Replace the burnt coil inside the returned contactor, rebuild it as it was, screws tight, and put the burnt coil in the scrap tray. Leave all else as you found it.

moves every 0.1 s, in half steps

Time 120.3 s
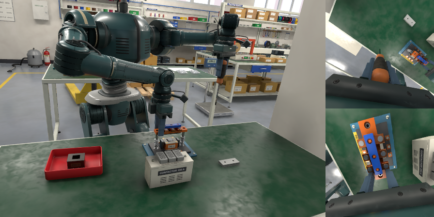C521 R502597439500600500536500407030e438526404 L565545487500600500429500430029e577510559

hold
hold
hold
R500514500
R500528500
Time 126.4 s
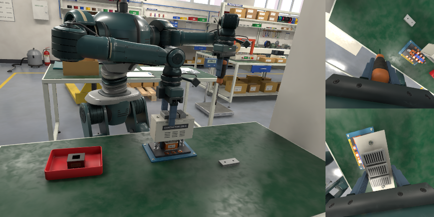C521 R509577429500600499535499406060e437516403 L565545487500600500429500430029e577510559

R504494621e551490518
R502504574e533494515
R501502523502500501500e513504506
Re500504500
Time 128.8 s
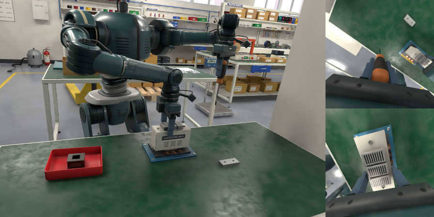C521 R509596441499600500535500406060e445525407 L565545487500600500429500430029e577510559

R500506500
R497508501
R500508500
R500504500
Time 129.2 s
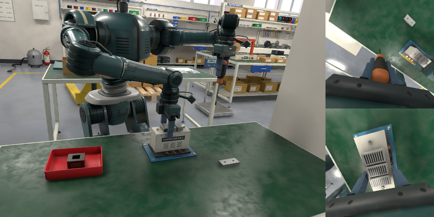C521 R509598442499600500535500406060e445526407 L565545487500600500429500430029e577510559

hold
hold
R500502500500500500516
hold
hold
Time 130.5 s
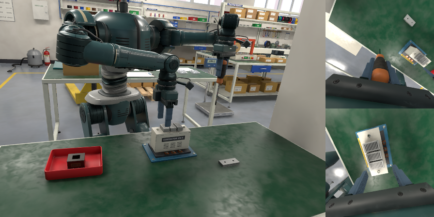C521 R504584437500600500535500406062e437519403 L565545487500600500429500430029e577510559

R421486425 L489502488500494500500
R418486420 L476504476500488500500
R416484419e397482489 L457506457500476500500
R416484419 L438510438500464500500
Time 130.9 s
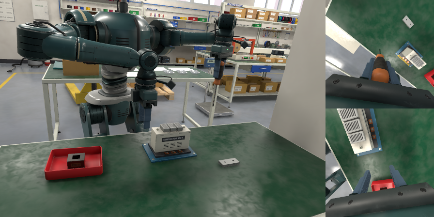C521 R486580420500600500535500406052e414516399 L560546482500600500436500423029e577510553

R418484420 L429512427500458500500
R416484419 L424512422500456500500
R420486422 L422514421500456500500
R426486429 L422514421498456499500
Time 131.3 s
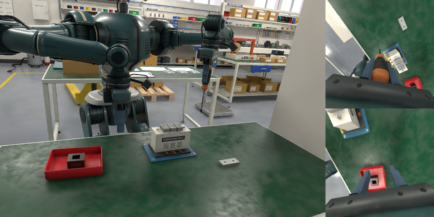C521 R468577403500600500535500406052e393515402 L543549466500600500464500407029e574509532

R445490447 L425512426498456499500
R467494466 L433512433499460502500
R484498484 L451508449499470502500
L470504470498482499500e483492467
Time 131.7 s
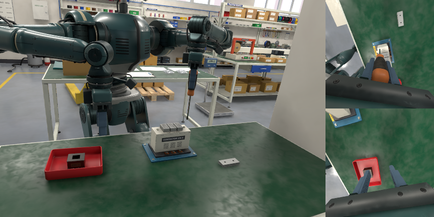C521 R459575395500600500535500406052e385515405 L530552452500600500490500401029e568509515

L487502488498492499500
L497500497
hold
hold
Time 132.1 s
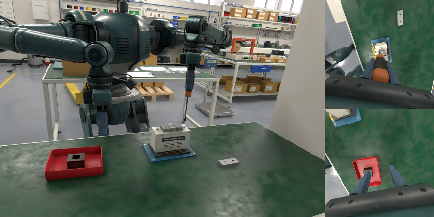C521 R459576395500600500535500406052e385514405 L527552450500600499495499400029e567508513

hold
R500498500
L502498501
hold
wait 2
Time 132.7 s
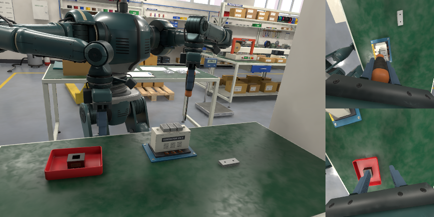C521 R459575395500600500535500406052e385514405 L527552450500600499495499400029e567508513

L500512494502540501500
L499522489502582501500
L499522489502596501500
L500516494500590500500
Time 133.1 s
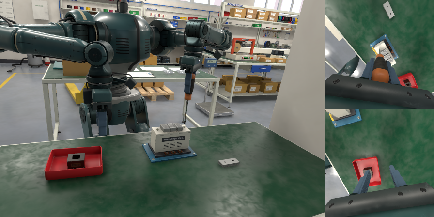C521 R459575395500600500535500406052e385514405 L527555448500600501450501413029e566510512

L501510498499558502500
L500508500
L500510500500502500500
L500510500500508500500
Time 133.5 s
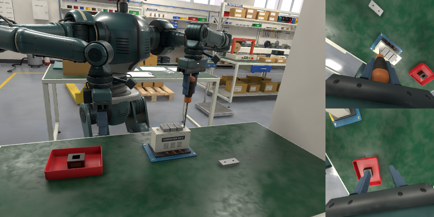C521 R459575395500600500535500406052e385514405 L527558448499600501430500429029e566512512

L500506500500548500500
L500506500500590500500
L500506500500612500500
L500506500499616502500
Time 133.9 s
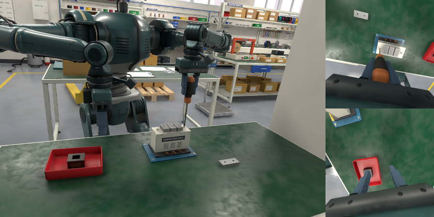C521 R459575395500600500535500406052e385514405 L527558448500600500403500477029e566512511

L500506500499614502500
L500506500499616502500
L500506500500618500500
L500506500500616500500
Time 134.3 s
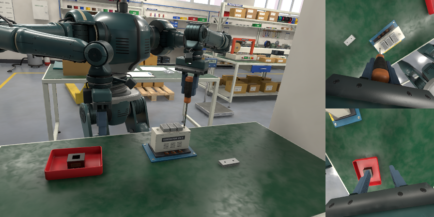C521 R459575395500600500535500406052e385514405 L527558448500600500420500559029e566513512

L500506500499614502500
L500506500499616502500
L500506500499618502500
L500506500500618500500
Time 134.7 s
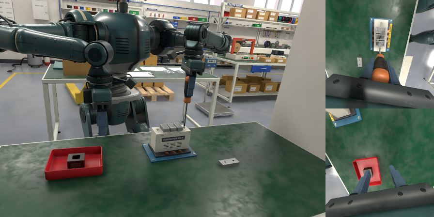C521 R459575395500600500535500406052e385514405 L527558448500600499492500600029e566514512

L500506500500614500500
L500506500500616500500
L500506500499616502500
L500506500499614502500
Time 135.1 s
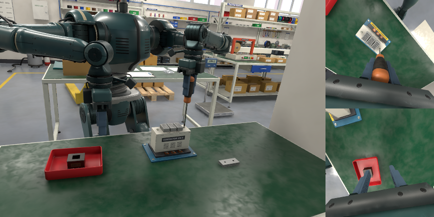C521 R459575395500600500535500406052e385514405 L527558448499600499571501571029e566514512

L498506499500616500500
L498506499500616500500
L500506500500616500500
L500506500499608502500
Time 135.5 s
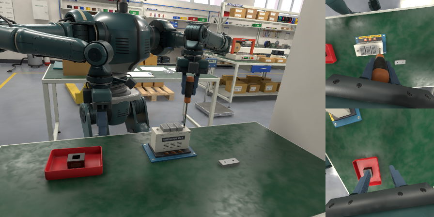C521 R459575395500600500535500406052e385514405 L527558448499600500600501493029e566515512

L500506500499568502500
L500506500500524500500
hold
hold
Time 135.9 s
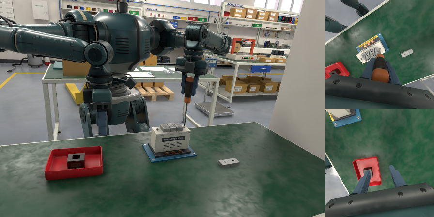C521 R459575395500600500535500406052e385514405 L527558448499600500593501463029e566515512

L500498500500496500500
L500492500500486500500
L500492500500446500500
R500500500 L500494500500406500500
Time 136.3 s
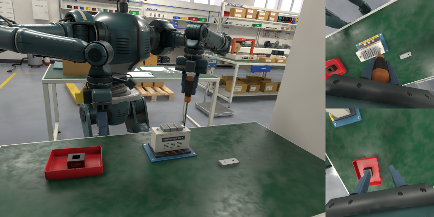C521 R459575395500600500535500406052e385514405 L527557448499600500598501481029e566514512

L500498500500386500500
L500500500502384501500e501490503
L500500500502382501500
L500500500500384500500
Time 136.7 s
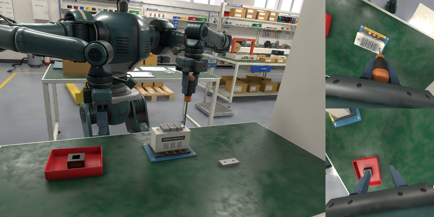C521 R459575395500600500535500406052e385514405 L527556448499600500579501562029e566513512

L500500500501382498500
L500500500501384498500
L500500500500384500500
L500500500500384500500
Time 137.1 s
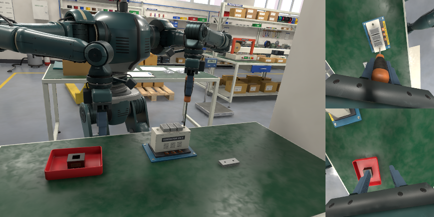C521 R459575395500600500535500406052e385514405 L527557448500600500502500600029e566513512

L500498500500382500500
L500498500501380498500
L500500500501384498500
L500500500500384500500
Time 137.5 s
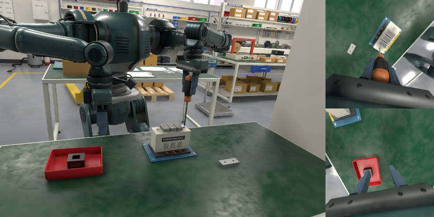C521 R459575395500600500535500406052e385514405 L527557448500600500425500566029e566512512

L500500500500382500500e501492503
L500500500501382498500
L500500500501382498500
L500500500500382500500
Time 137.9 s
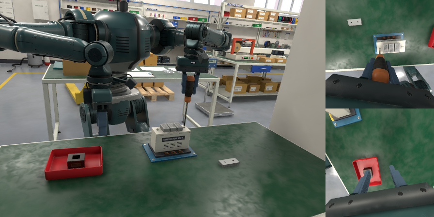C521 R459575395500600500535500406052e385513405 L527557448500600501400500494029e566511512

L502498501500384500500
L500498500501384498500
L500500500501382498500
L500502500500392500500e499490502
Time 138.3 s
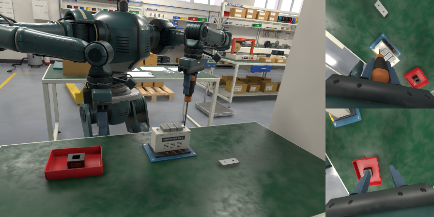C521 R459575395500600500535500406052e385513405 L527556448500600501440500420029e566510512

Re502500501 L500508500500432500500
L500508500500482500500
L499506502500544500500
L500506500500594500500
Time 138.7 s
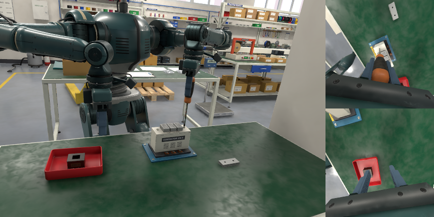C521 R459575395500600500535500406052e385513405 L527558448499600500464500407029e566510512

L500504500502614501500
L500504500500620500500
L500504500499620502500
L500504500499618502500
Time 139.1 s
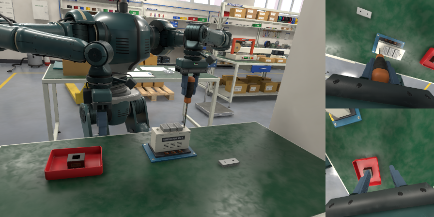C521 R459575395500600500535500406052e385513405 L527558448500600500406500467029e566511512

L500504500500620500500
L500504500500620500500
L500504500500620500500
L500504500499620502500
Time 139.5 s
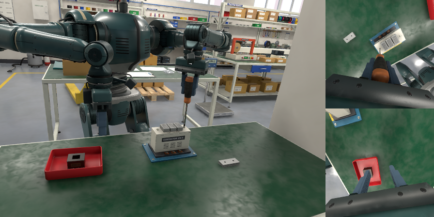C521 R459575395500600500535500406052e385513405 L527558448500600500409500542029e566512512

L500504500499620502500
L500504500500620500500
L500504500500620500500
L500504500499620502500
